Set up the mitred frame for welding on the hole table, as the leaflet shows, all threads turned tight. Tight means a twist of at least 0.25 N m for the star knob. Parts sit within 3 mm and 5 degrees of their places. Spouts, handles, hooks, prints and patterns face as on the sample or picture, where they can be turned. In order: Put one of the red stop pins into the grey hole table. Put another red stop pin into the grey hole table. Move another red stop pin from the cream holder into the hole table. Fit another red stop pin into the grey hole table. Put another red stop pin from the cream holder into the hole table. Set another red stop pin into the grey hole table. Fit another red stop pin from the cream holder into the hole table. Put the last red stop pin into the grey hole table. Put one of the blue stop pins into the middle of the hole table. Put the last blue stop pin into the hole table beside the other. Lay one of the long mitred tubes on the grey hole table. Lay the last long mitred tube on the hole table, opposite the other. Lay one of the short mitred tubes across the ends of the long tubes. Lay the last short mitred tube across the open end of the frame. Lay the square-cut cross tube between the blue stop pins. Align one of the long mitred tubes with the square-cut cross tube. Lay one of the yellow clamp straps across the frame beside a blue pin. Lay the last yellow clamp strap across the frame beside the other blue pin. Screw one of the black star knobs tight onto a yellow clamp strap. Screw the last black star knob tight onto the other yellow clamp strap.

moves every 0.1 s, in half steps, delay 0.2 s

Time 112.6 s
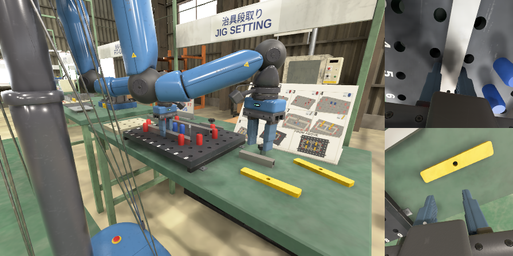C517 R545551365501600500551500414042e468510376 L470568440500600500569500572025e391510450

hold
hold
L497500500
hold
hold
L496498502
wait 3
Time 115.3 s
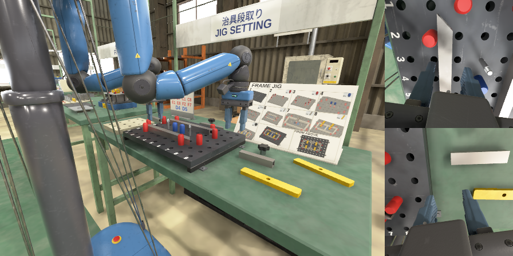C517 R536549405500600499585500448042e464510377 L454553458499600503582499557042e378510451

R473494624500458500500 L420488593507530501500
R472494625503458500500 L419488594507530501500
R472492625503456500500 L419488594506530503500
R473492624501456501500 L420488593506530503500
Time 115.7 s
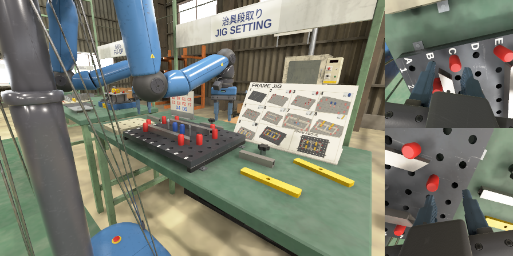C517 R530548432501600499597499478042e469510382 L436550478500600507593497537042e366508445

R475492625501458501500 L420488593507530501500
R473492627501458501500 L419488594507528501500
R472492625501458501500 L419488594506528503500
R472492625503458500500 L419488594506530503500
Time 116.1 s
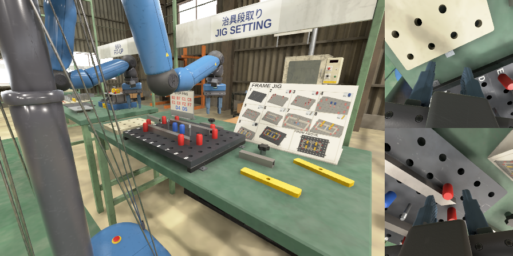C517 R523547459500600500599500510042e476507395 L419547498502599510599497515042e367507434

R473492627501456499500 L419488594506530503500
R474492627501456499500 L419488594506530503500
R474492627501458501500 L419488594506530503500
R475492619501458501500 L422488591506528503500
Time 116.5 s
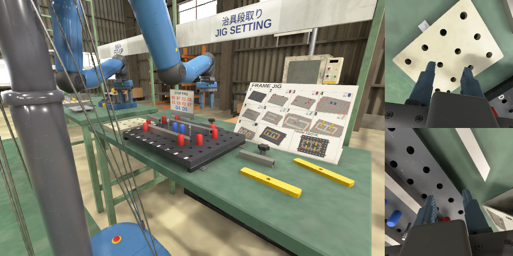C517 R517545486501600500591500542042e481500414 L401544518503599513600497493042e379509435

R476490612501460499500 L429488584506526503500
R481492590501470499500 L442490567506522503500
R487494560503480500500 L460494545503514503500
R495496531503488500500 L479496522501506501500
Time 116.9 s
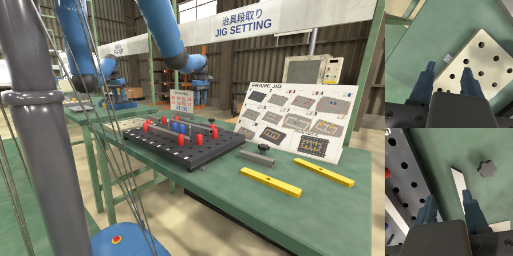C517 R511544512501600499574500567042e483486434 L386542537505599516596499472042e384510451

R500496511 L493496507501502501500
hold
hold
hold
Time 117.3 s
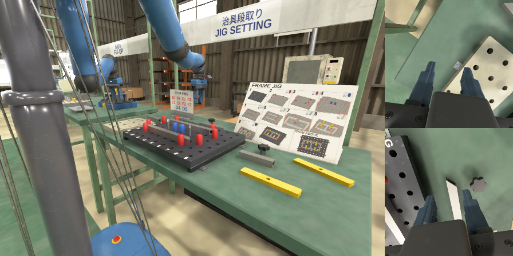C517 R510543518501600500569500572042e484479442 L381541541505599516595500468042e383510457

B500497500
B501485500
B501470500
B501457500
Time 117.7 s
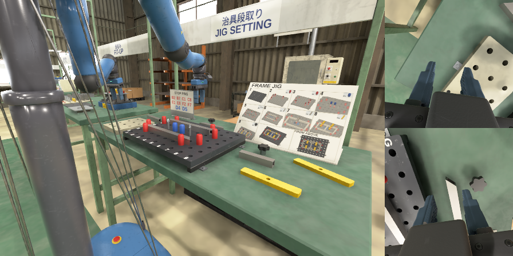C517 R510543517501600500569499572042e484479442 L382542541505599516595500468042e384510456

B500451499
B501451499
B501459500
B501473500
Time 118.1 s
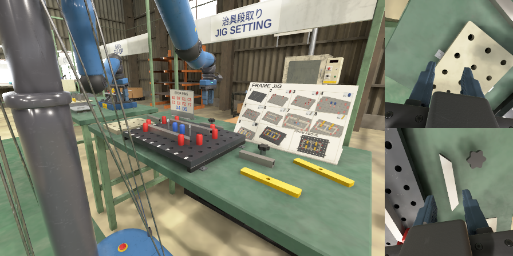C517 R525543504501600500570499572042e496479430 L396541528505599516595500468042e396510445

B500489500
hold
hold
L496502502
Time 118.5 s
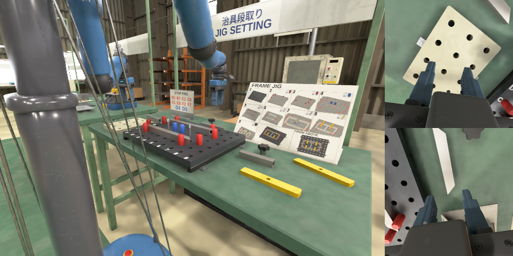C517 R534543496500600501570499572042e506479421 L405541520505598517595501468042e406510436

hold
hold
hold
hold
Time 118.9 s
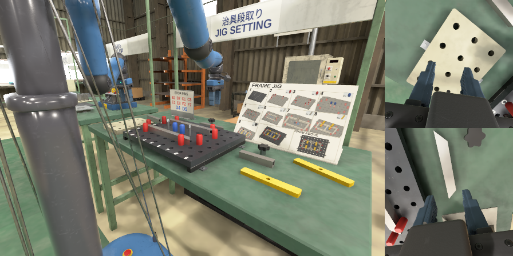C517 R531543498501600500569499572042e505479422 L403541522505599516595500468042e405510437

hold
hold
hold
R501506499e500508500 L501506499e500508500
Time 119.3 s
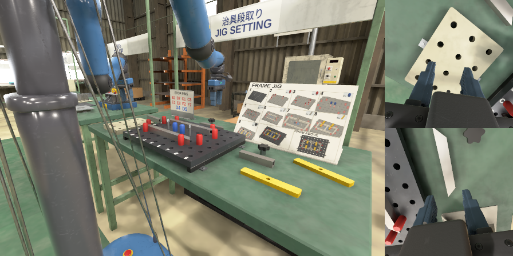C517 R532543497501600500570499572042e506479421 L404541521505599516595500468042e406510436

R503520497e500522500 L503518497e500522500
R501536499e500536500 L501534499e500536500
R500548500e500542500 L500546500e500542497
R499552501e500542500 L499554501e501542496
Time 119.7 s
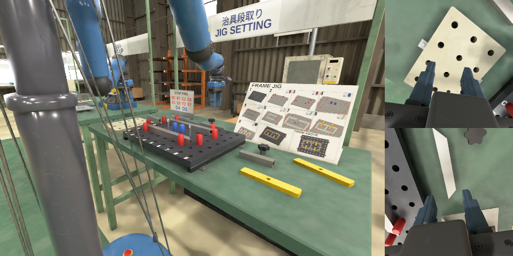C517 R532547497501600501570499572042e506481422 L404544521505598516595500468042e405512437

R499548501e500540500 L499550501e500542497
R500540500e500540500 L500540500e500540500
R501538499e500540500 L500538497e500540500
R501538499e500540500 L501538499e500540500
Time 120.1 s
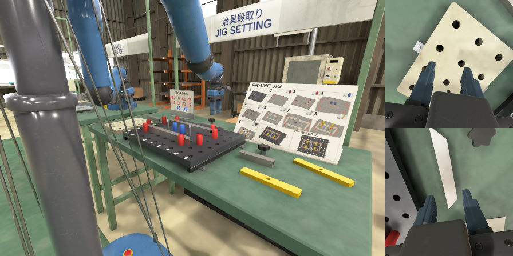C517 R532558497501600500570499572042e506490422 L403556521505599516595500468042e405522436

R500538500e500540500 L500538500e500540500
R500538500e500542500 L500538500e500540500
R500530500e499542499 L500530500e500540503
R499516499e499532499 L500516500e499530504
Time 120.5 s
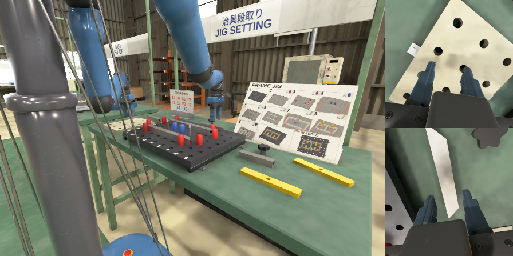C517 R532566497501600501570499572042e506499422 L404564521505599516595500468042e405531436

hold
hold
L499500499
hold
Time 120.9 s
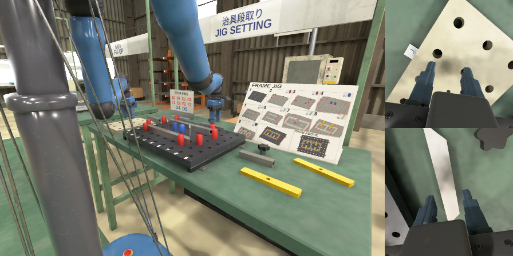C517 R532569497501600501570499572042e506506422 L404567521505599516595500468042e405537437

hold
R500508500
R499516501499500501500
R500524503
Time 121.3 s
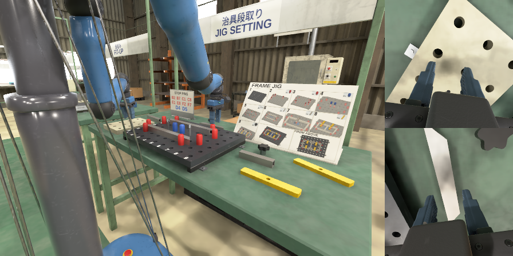C517 R532570497501600501570499572042e506505421 L403567521505599516595500468042e405537437

R499530501
R500530500
R500526500
R500516500
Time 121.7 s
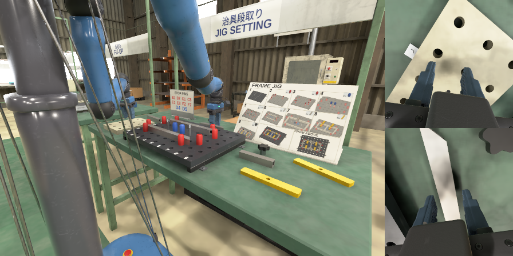C517 R532576498500600500570500572042e506503423 L403567521505599516595500468042e405537436

hold
hold
hold
hold
hold
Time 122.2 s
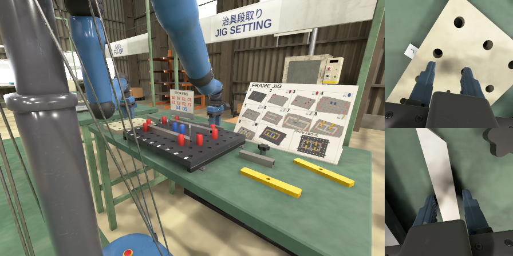C517 R532578498500600500570500572042e507502424 L403567521505599516595500468042e405537436

R501500499
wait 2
R500500500500500500460
R500500500500500500460
R500498500500500500460
hold
R499500499500500500465
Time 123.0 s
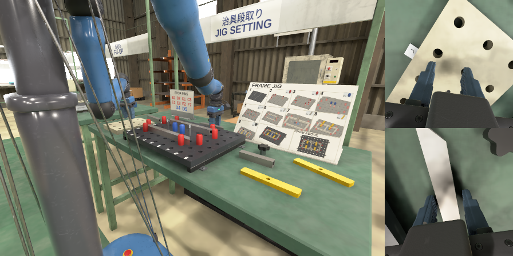C517 R532579497500600500570500572042e507502424 L403567521505599516595500468042e405537436

hold
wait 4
L500498500
R500490500e500492500 L500490500e500490500
R500476500e500476500 L500476500e500476500
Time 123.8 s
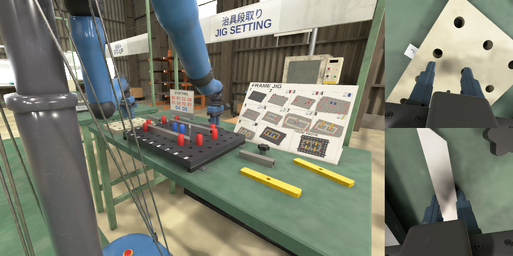C517 R532578497500600500570500572025e507503424 L404568521505599516595500468042e405537436

R501458501e500464500 L500460500e500464500
R500446500e500464497 L499450499e500458503
R499446499e498464496 L499450499e500458503
R499450499e500462497 L499454499e500458500
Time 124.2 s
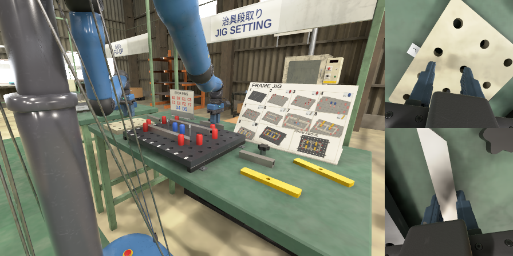C517 R532574497500600500570500572025e507498424 L404562521505599516595500468042e405532437

R500458500e500458500 L501460499e500458500
R500458500e500458500 L501462499e500460500
R500458500e500460500 L500462500e500460500
R500458500e500460500 L499460499e500460500
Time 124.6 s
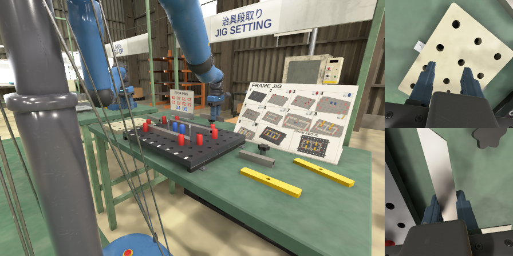C517 R532563497500600500570500572025e506490423 L404552521505598516595500468042e405523437

R500458500e500460500 L499460499e500460500
R499466499e501458501 L499468499e500460497
R499480499e501468501 L500482500e500470494
hold
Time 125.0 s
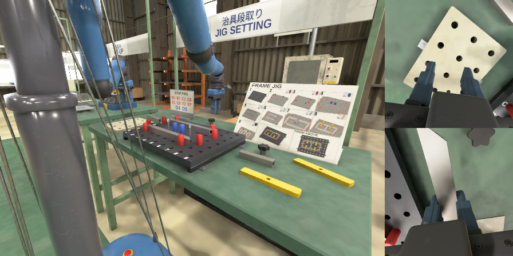C517 R532554497500600500570500572025e506481423 L404543521505599516595500468042e405514437

hold
hold
hold
R500496497501498501500 L500500500500498500500
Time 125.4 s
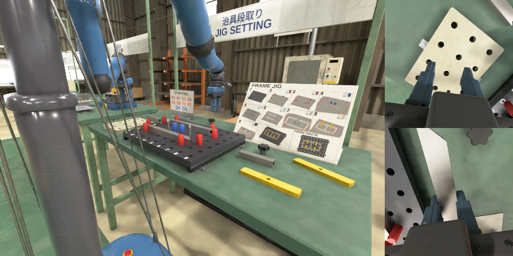C517 R532552497500600500570500572025e506476424 L404541521505599516595500468042e405510436

R497490489501492501500 L509506505499490499500
R492486476500484500500 L522514518497480500500
R488486458500472500500 L543530536493462499500
R484488441500460500500 L562544551491444497500
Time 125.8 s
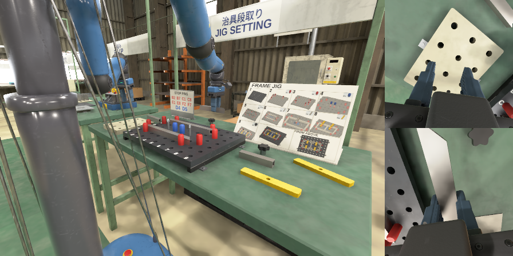C517 R532552496500600500568500574025e506478422 L404542522505599516596500471042e405510437

R480492431500454500500 L577552562489434497500
R480494428500452500500 L584556566489428497500
R480496426499450501500 L584558566489428497500
R480498426499450501500 L579558562489430497500
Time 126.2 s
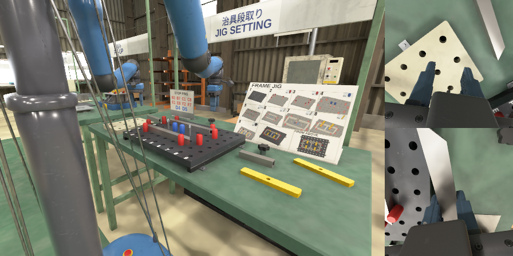C517 R528549485500600501545499589025e502492409 L417551532501599510600498509042e408509449

R478498427500450500500 L565550551491444497500
R478498427500450500500 L546540536496460496500
R480498426499450501500 L522532518498478496500
R478498424499450501500 L506524506
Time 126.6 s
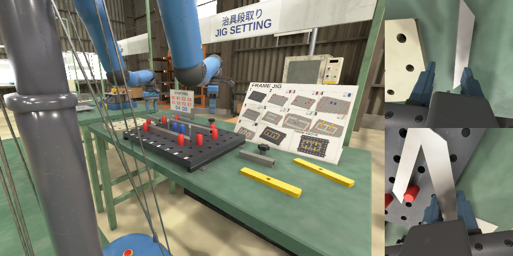C517 R524549469500600501508499600025e497501394 L434564546499600501583501556042e415503467

R477500426500450500500 L500512500
R478502427500450500500
R480504428500452500500 L499500499500500500500
R480508428500452500500
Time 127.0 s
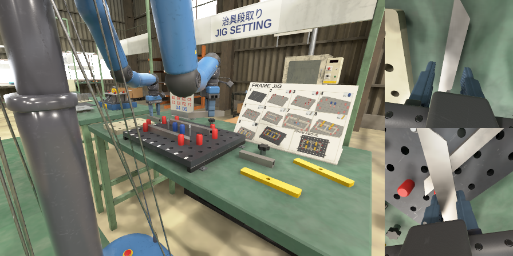C517 R519549452500600500470499595025e492507379 L437569548500600500577500563042e416500471

R480514431500454500500
R483520440499458501500
R488524461497474500500
R495522482499488499500
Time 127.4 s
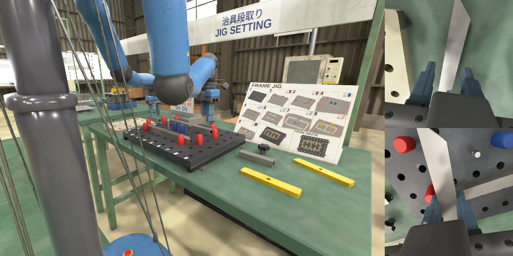C517 R515551437500600501438499578025e486510364 L437570548500600500577500564042e416500471

R498514493
L500500500
hold
hold
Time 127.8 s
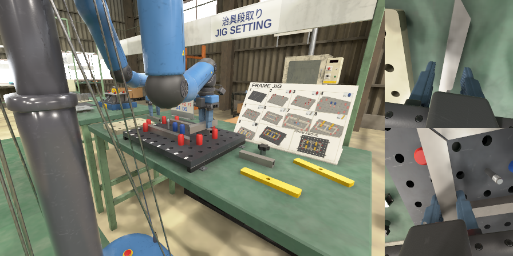C517 R513556431500600500428500569025e484510358 L437570548500600500577500563042e416501471

hold
hold
hold
L501498499
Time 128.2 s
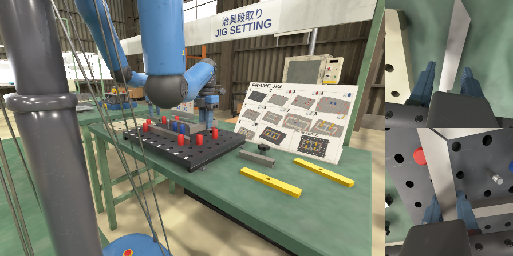C517 R513556431500600500428500569025e484510358 L437570548500600500577500563042e416501471

hold
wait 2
R499498501
R500500503503500500500
R500502503
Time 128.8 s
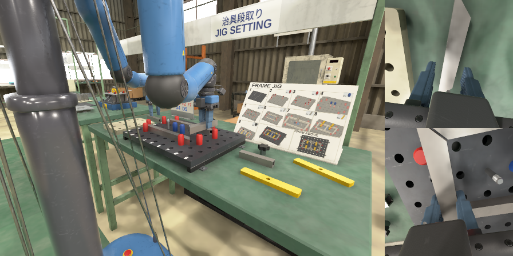C517 R513556431500600500428500569025e484510358 L437569548500600500577500563042e416501471

R500506500
R500508500
R500510500
R501510499
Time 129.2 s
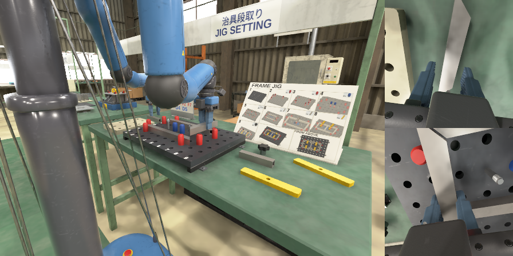C517 R513558432500600501428499569025e484510358 L437569548500600500577500563042e416501471

R500508497
R500508497
R500508500
R500508500
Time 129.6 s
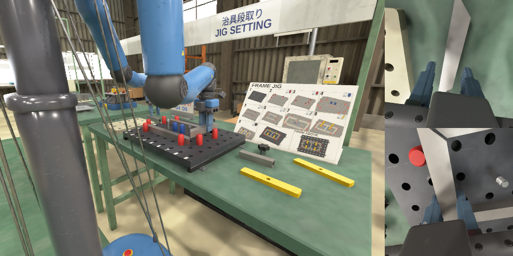C517 R514560432500600501428499569025e484510357 L437569548500600500577500563042e416501471

R500508500
R499510499
R499510499
R499508499
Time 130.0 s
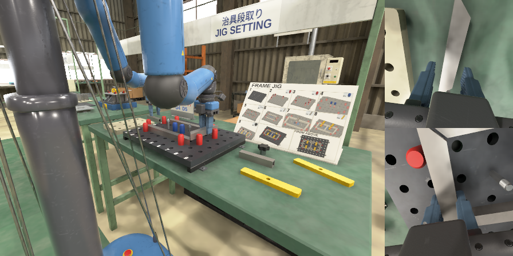C517 R514563432500600501428499569025e483510357 L437569548500600500577500563042e416501471

R500508500
R500508500
R500508500
R500508500
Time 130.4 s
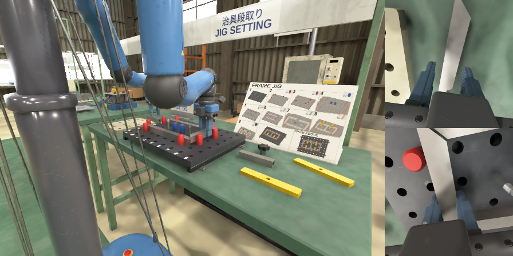C517 R514565432500600501428499569025e483510357 L437569548500600500577500563042e416501471

R499508499
R499508499
hold
R500500500501500499500
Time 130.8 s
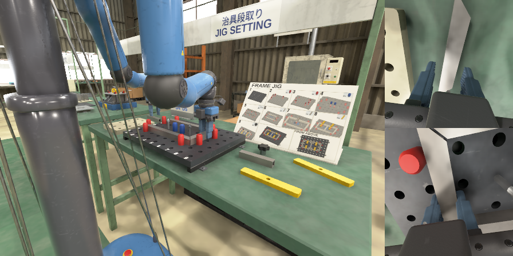C517 R513567432500600501428499569025e483510357 L437569548500600500577500563042e416501471

hold
hold
R500502500501500499517
hold
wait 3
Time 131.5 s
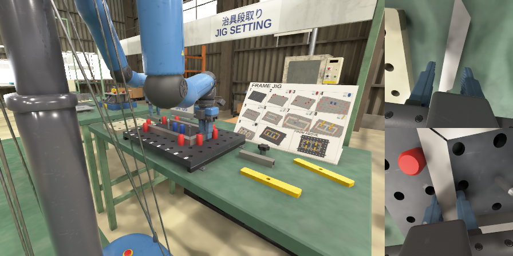C517 R513568431500600501428500569025e483510357 L437569548500600500577500563042e416501471

hold
R500494500 L500502500
R500482500 L501512501
R501464499500502500500 L504522501
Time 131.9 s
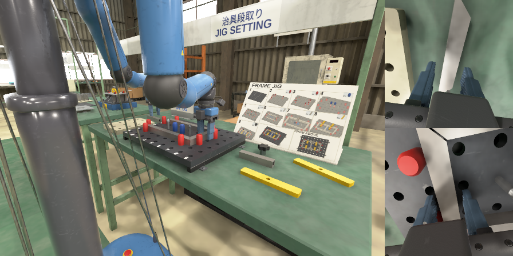C517 R513568432501600501428500569042e483510356 L437569548500600500577500563042e416501471

R504444498500510500500 L503530500
R508436494500526500500 L500532500
R514448488500552500500 L500528500
R519466485500572500500 L500520500
